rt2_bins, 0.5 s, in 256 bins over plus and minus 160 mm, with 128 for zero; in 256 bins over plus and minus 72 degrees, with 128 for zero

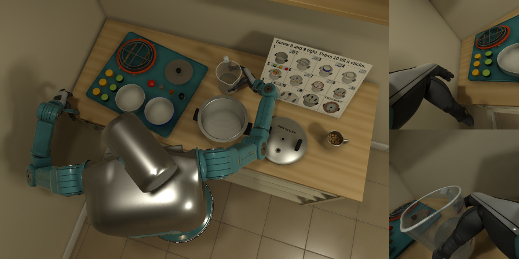R 529 -382 73, 18 85 -49, 98 -20 0, 96, tips 16 -19 120, 22 106 124, 4 97 126. L 418 350 202, 0 1 -100, -99 -17 0, 96, tips 15 12 123, 21 -106 124, 4 -106 125. Base. Camera -137 -198 1395, 30 1 -95, -11 -99 -5

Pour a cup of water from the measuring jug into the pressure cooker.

0 128 128 134 128 128 128 14 127 127 128 128 128 128 128 128 128 128 128 128 128 128 128 0 128 128 128 128 128 128 128 128 128 128 128 128
